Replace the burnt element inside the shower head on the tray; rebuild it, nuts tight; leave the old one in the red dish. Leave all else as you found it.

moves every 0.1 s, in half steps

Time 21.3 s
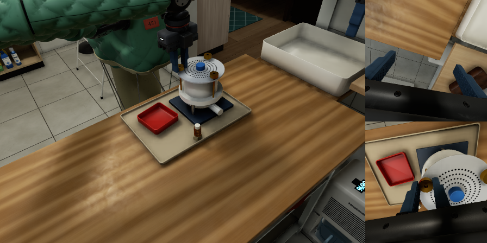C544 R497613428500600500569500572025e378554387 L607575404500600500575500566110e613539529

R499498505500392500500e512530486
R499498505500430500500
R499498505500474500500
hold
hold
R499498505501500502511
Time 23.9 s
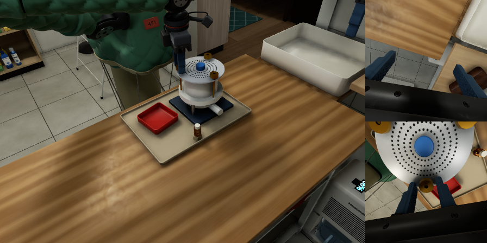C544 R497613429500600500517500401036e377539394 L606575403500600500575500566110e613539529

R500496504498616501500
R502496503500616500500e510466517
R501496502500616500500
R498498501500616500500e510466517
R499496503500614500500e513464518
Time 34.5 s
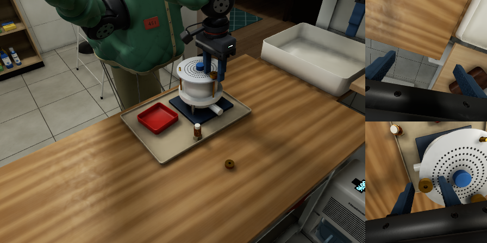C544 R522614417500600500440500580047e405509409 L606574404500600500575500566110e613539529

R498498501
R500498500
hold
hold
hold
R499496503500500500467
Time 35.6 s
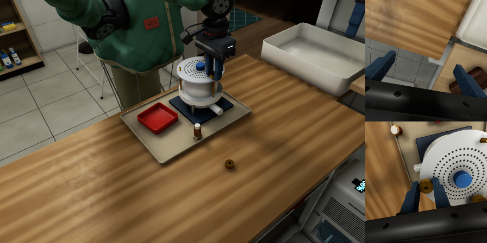C544 R522614417500600500440500580025e405509409 L606574403500600500575500566110e613539529

R501498502500476500500
R501498502500430500500e504544460
R501498502500396500500
R499498503500384500500e498566447
R500498504500384500500
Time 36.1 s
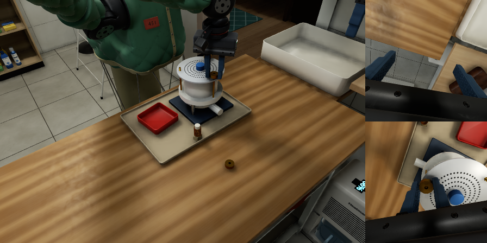C544 R522614417500600500402500518025e403518402 L607575403500600500575500566110e613539529

R500498504500384500500e503562454
R500498504500386500500
R499498503500384500500e505558462
R498498504500384500500
R498498504500384500500e506552468
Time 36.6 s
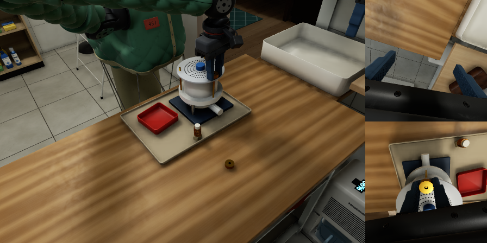C544 R522614417500600500434500425025e401530394 L607575403500600500575500566110e613539529

R498498504501382502500
R498498504501382502500e510550470
R497498502500386500500
R497498502500384500500e509546476
R497498502500386500500e512544477
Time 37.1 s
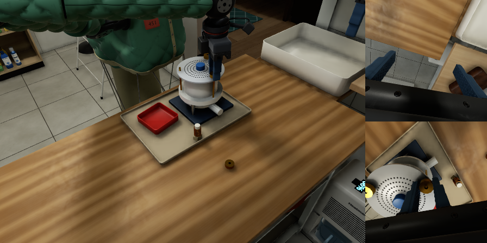C544 R522614417501600500533500405025e400541388 L607574404500600500575500566110e613539529

R498498501501386502500e513540478
R497498499499384503500e514540480
R497498499498386501500
R497498499500382500500e510538482
R497498499500384500500e510538482
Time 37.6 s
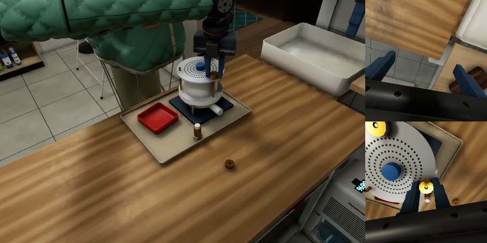C544 R522613417500600501598500482025e400549384 L606574404500600500575500566110e613539529

R499498498500386500500e511538484 L499498503
R499498498498386501500
R499498498497384499500e511534487
R500498500499386498500
R500498500500388500500e513534487
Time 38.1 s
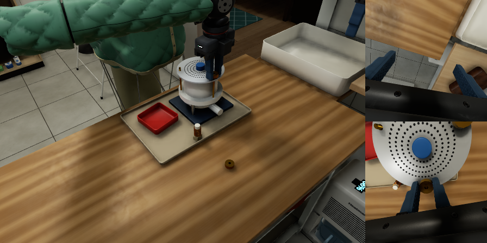C544 R522613417500600500566500575025e401556381 L606575403500600500575500566110e613539529

R500498500500390500500
R500498500500408500500e507496500
R500498500499450498500
hold
hold
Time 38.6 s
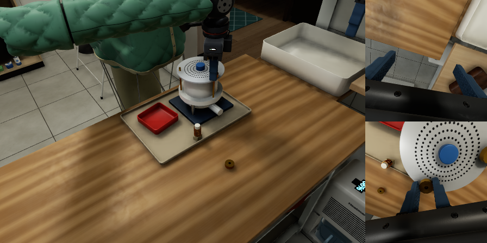C544 R522613417500600500519500598025e401557381 L606575404500600500575500566110e613539529

hold
R501498502498502501511
hold
hold
hold
R502496503500518500500
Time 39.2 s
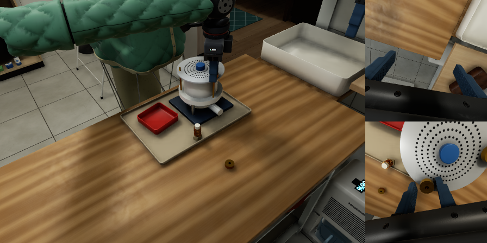C544 R522614417500600500520500598036e401557381 L606575403500600500575500566110e613539529

R500496504500560500500
R499496503500596500500e506482506
R499496503500612500500e506484506
R501498502500614500500
R499496503500618500500e508476509
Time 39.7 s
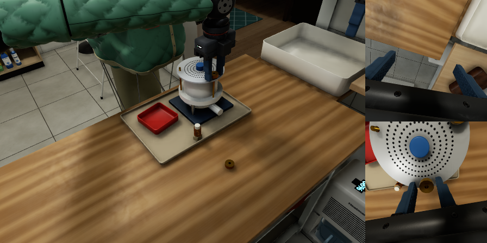C544 R522614417500600500584500555036e400550383 L606575403500600500575500566110e613539529

R500496504498618501500e511478507
R500498504498614501500
R502496503500614500500e509474511
R499494503499614498500
R499496503500614500500e509474511
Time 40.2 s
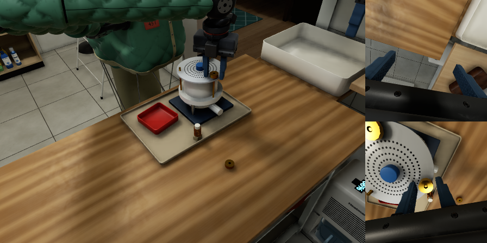C544 R522614417500600500589500454036e400542387 L606575403500600500575500566110e613539529

R499496503500614500500e511474510
R499498503500616500500
R500498504498616501500e514468515
R502496503498616501500
R501496502500618500500e515468517
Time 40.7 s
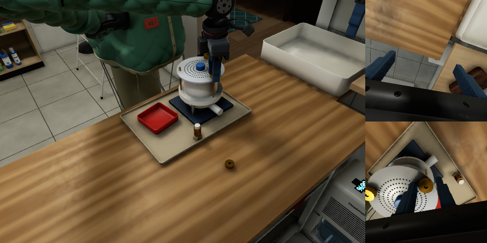C544 R522614417500600500504500400036e401532392 L606575403500600500575500566110e613539529

R499496503500614500500
R499498503500614500500e515464521
R499496503498616501500
R499496503498616501500e521460527
R500496504498616501500
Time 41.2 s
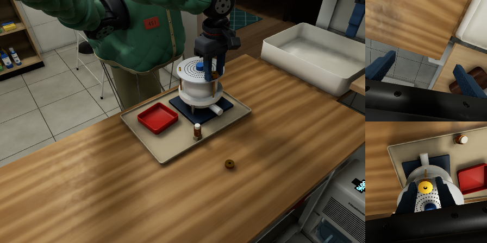C544 R522613417500600500416500446036e402520400 L606575403500600500575500566110e613539529

R499498503500614500500e526456531
R501496502500600500500
R499496503500554500500
hold
hold
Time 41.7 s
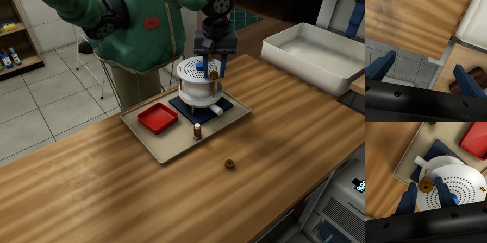C544 R522613417500600501400500509036e404511407 L606575404500600500575500566110e613539529

R501498502500500500477
hold
hold
hold
R499498503498496501500
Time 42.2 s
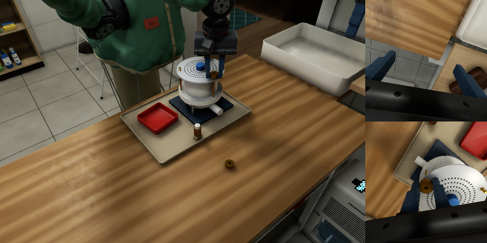C544 R522614417500600501400500509025e404511407 L606575403500600500575500566110e613539529

R499498503498462501500e508530474
R499498503500418500500
R499498503500392500500e498562450
R499498503500384500500
R499498503500382500500e501560455
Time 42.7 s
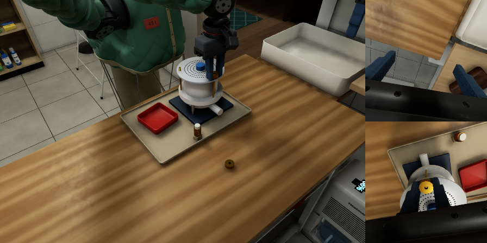C544 R522613417500600500424500435025e402521400 L606575403500600500575500566110e613539529

R498498504500382500500
R498498504500384500500e503558463
R498498504500386500500
R497498502501384502500e508552467
R497498502501382502500
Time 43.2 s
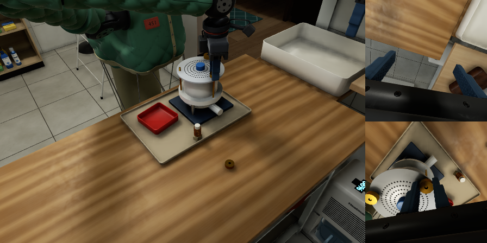C544 R522613417500600500519500402025e401533392 L607574404500600500575500566110e613539529

R498498501500382500500e508550472
R498498501500386500500
R498498501500386500500e511546475
R501498502500382500500
R499498503500384500500e513544478
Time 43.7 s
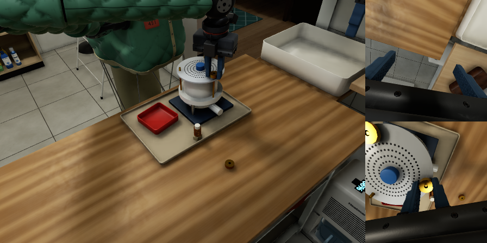C544 R522613417500600500595500468024e400543387 L606575403500600500575500566110e613539529

R499498503500384500500
R499498503500386500500e512542481
R499498503500384500500
R499498503500382500500e513538483
R499498503500384500500e511538484
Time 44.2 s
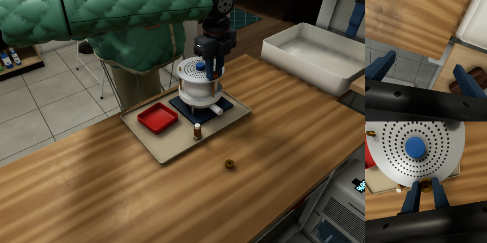C544 R522613417500600500576500565024e400551383 L606574404500600500575500566110e613539529

R499498503500384500500e512536486
R499498503500386500500e511534487
R499498503500422500500
R498498501500466500500
hold
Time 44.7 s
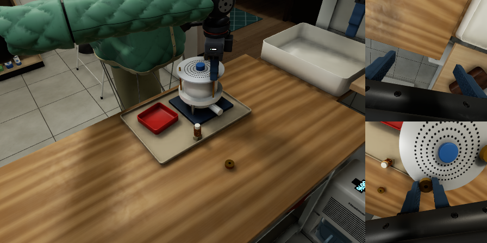C544 R522613417500600500519500598024e401556381 L606575404500600500575500566110e613539529

hold
R498498501500502500513
hold
hold
hold
R500496504500502500500
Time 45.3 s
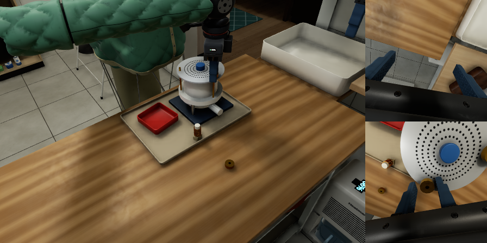C544 R522614416500600500520500598037e401556381 L606575403500600500575500566110e613539529

R500496504500538500500e511502498
R500496504500582500500
R499496503498608501500e509480506
R499496503498614501500
R500498504500616500500e509480506
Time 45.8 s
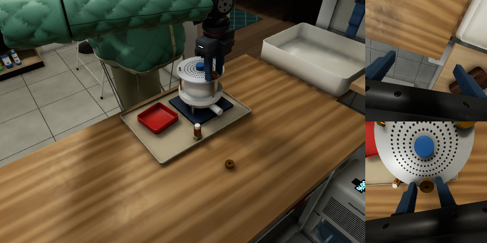C544 R522614417500600500578500563037e401552383 L606575404500600500575500566110e613539529

R500496504500616500500
R499496503500616500500e508476509
R501496502500616500500e508476509
R501498502500614500500e508478509
R500496504499616498500e509474511
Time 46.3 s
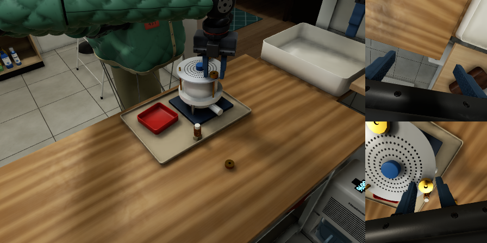C544 R522613417500600501593500464037e400544386 L606575403500600500575500566110e613539529

R499496503498616501500
R499496503500614500500e513470513
R502496503500616500500e513472513
R499498503500616500500
R499496503498616501500e513466518
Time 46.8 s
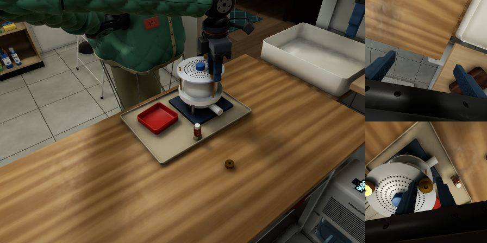C544 R522614417500600501515501401037e400534391 L606575403500600500575500566110e613539529

R500496504498614501500
R500496504500614500500e517464520
R501496502500616500500e516462523
R499496503500616500500e520460525
R499496503498616501500e522456529
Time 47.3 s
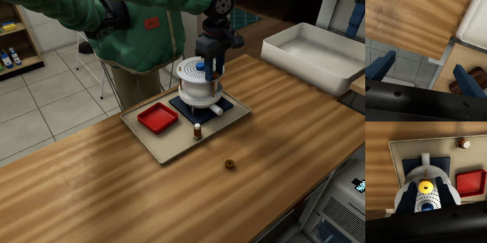C544 R522613417500600501422500437037e402523399 L606575403500600500575500566110e613539529

R499496503498616501500
R501498502498614501500e527454533
R501496502500578500500
R499498503500532500500
R499498503
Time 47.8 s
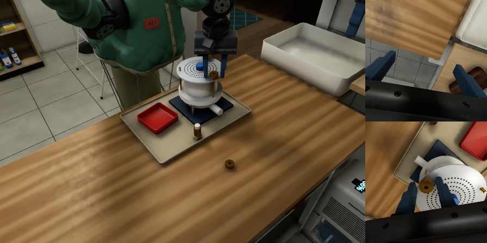C544 R522613417500600500400500509037e404512406 L607574404500600500575500566110e613539529

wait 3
R500496504
R500496504
R500496504
hold
hold
R499496503500500500477
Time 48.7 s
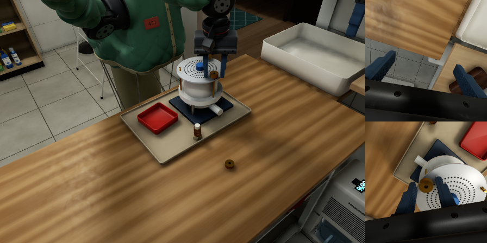C544 R522613417500600500400500509037e404512406 L606575403500600500575500566110e613539529

hold
hold
hold
R499498503500482500500
R499498503500440500500e506536468
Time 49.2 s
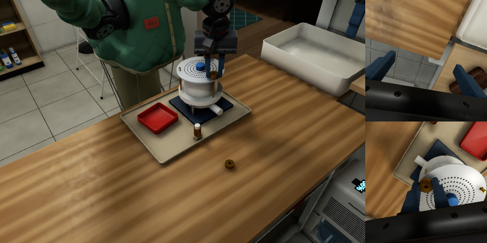C544 R522613417500600500400500504024e404513406 L606575404500600500575500566110e613539529

R499498503500404500500
R499498503500386500500e502562452
R500498504500386500500
R500498504500382500500e503560458
R500498504502384499500
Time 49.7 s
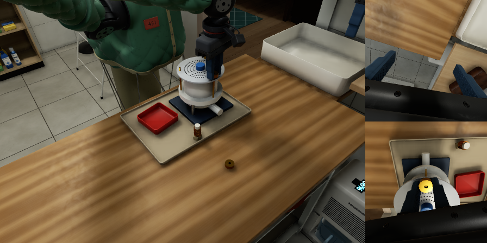C544 R522613417500600500440500420024e401525397 L606575403500600500575500566110e613539529

R500498504502386499500e506554464
R500498504500384500500
R500498504502384499500e506552468
R500498504502384499500
R500498504500384500500e508550472
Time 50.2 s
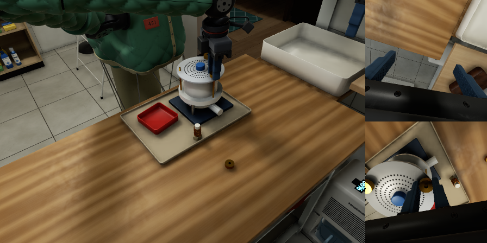C544 R522613417500600500539500408024e400536390 L606575403500600500575500566110e613539529

R500498504500384500500
R500498504502384499500e509546476
R500498504500382500500e510546478
R500498504500384500500
R500498504501386502500e512540481
